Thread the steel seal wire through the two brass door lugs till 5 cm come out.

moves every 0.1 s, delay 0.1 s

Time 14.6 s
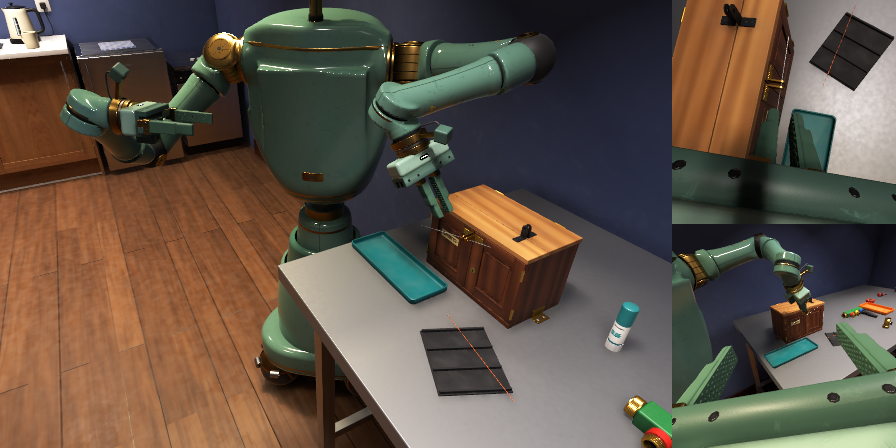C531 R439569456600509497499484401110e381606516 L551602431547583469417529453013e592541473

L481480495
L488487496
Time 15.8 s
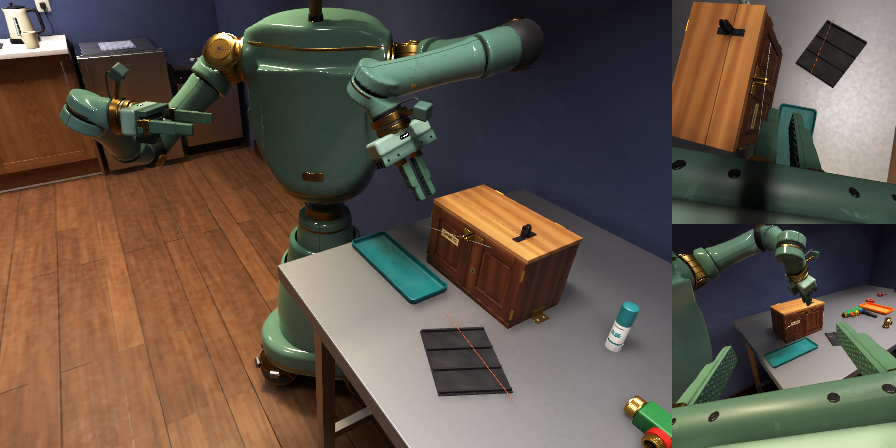C531 R439569456600509497499484401110e381606516 L543593429546583469417529453013e585535470

hold
hold
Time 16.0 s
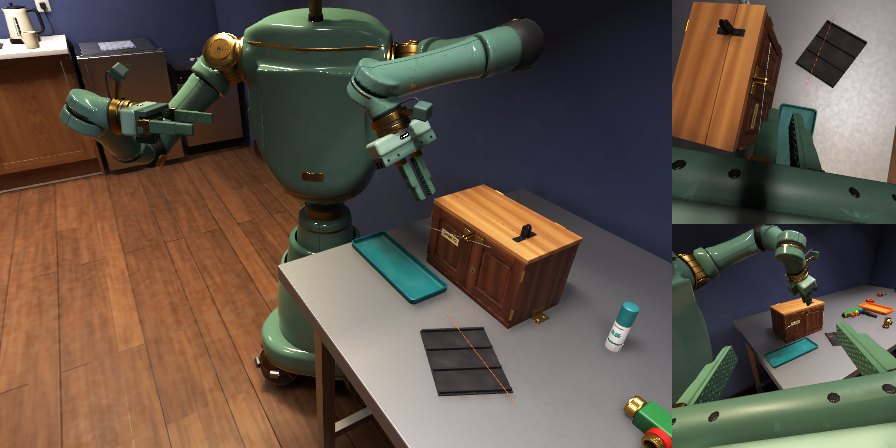C531 R439569456600509497499484401110e381606516 L543593429546583469417529453013e585535470

done
